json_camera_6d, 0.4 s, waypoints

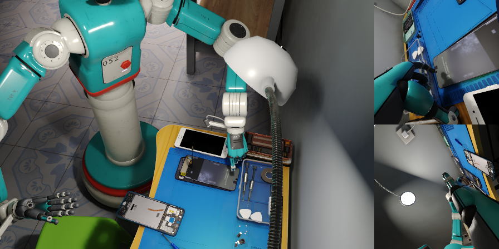R -296 157 666, 46 -57 -68, 88 27 38, 19, tips 37 69 49, 18 95 64, 2 101 68, -12 96 64, -26 80 58. L 117 91 883, -2 51 86, -13 -85 50, 41, tips 10 4 77, 10 -66 78, 4 -29 49, -7 -27 44, -14 -26 40. Camera 782, 0 -64 -77
{"right": {"position": [-0.296, 0.157, 0.666], "rotation": [0.033, 0.779, -0.626, 0.885, 0.268, 0.380], "gripper": 0.019, "thumb": [0.037, 0.069, 0.049], "index": [0.018, 0.095, 0.064], "middle": [0.002, 0.101, 0.068], "ring": [-0.012, 0.096, 0.064], "little": [-0.026, 0.080, 0.058]}, "left": {"position": [0.117, 0.091, 0.883], "rotation": [-0.991, 0.103, -0.083, -0.131, -0.854, 0.504], "gripper": 0.041, "thumb": [0.010, 0.004, 0.077], "index": [0.010, -0.066, 0.078], "middle": [0.004, -0.029, 0.049], "ring": [-0.007, -0.027, 0.044], "little": [-0.014, -0.026, 0.040]}}

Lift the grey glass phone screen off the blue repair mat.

{"right": {"position": [-0.296, 0.157, 0.666], "rotation": [0.033, 0.778, -0.627, 0.885, 0.269, 0.380], "gripper": 0.020, "thumb": [0.037, 0.069, 0.049], "index": [0.018, 0.094, 0.064], "middle": [0.002, 0.101, 0.067], "ring": [-0.012, 0.096, 0.064], "little": [-0.026, 0.081, 0.056]}, "left": {"position": [0.121, 0.095, 0.891], "rotation": [-0.991, 0.104, -0.079, -0.130, -0.853, 0.505], "gripper": 0.041, "thumb": [0.010, 0.004, 0.077], "index": [0.010, -0.065, 0.078], "middle": [0.004, -0.029, 0.048], "ring": [-0.007, -0.027, 0.043], "little": [-0.014, -0.026, 0.040]}}
